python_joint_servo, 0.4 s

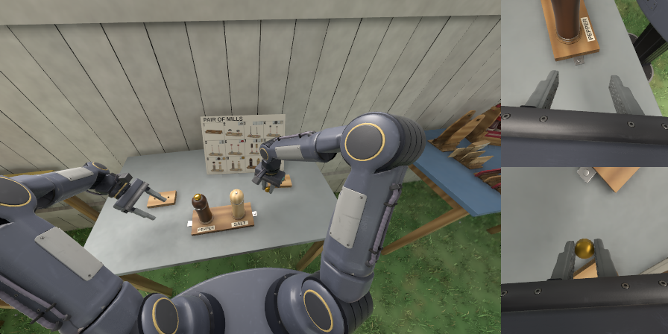R joints -14 32 -3 102 -23 52 69, 458 -151 103, 0 0 -100, 67 74 0, 24. L joints 24 33 -3 87 16 84 41, 419 287 127, -23 -67 -70, -95 32 0, 67. Torso joints 523. Base. Camera 52 -12 697, 67 -11 -73, -15 -99 0
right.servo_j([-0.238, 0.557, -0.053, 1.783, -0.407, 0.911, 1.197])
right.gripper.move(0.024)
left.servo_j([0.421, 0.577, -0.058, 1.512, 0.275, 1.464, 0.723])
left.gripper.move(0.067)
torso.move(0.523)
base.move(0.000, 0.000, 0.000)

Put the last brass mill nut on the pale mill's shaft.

right.servo_j([-0.357, 0.443, 0.057, 1.716, -0.375, 1.153, 1.071])
right.gripper.move(0.000)
left.servo_j([0.421, 0.578, -0.058, 1.511, 0.275, 1.464, 0.724])
